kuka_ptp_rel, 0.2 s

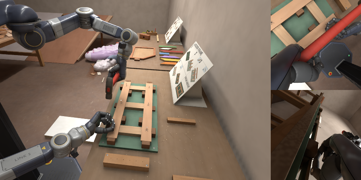R joints 64 22 -111 92 -59 7 -2, 482 65 55, 95 29 -16, -28 96 7, 0, tips 18 40 106, 19 51 108, 6 44 67, -10 41 60, -22 41 54. L joints 53 98 -101 79 126 -88 19, 407 223 182, -81 -21 -55, -59 31 74, 0, tips 35 -65 102, 21 -42 64, 6 -40 64, -10 -37 60, -22 -34 57. Torso joints 544. Base. Camera 606 -434 573, -7 83 -55, 99 10 3

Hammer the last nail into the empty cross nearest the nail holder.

R: PTP_REL {A1 0.58, A2 -0.58, A3 -0.15, A4 -0.33, A5 -0.09, A6 0.52, A7 -0.52}
R: SET_middle({middle_x 0.1, middle_y -0.2, middle_z 1.2})
L: SET_index({index_x -1.4, index_y 0.1, index_z 0.0})
L: SET_middle({middle_x -1.1, middle_y 0.1, middle_z -0.1})
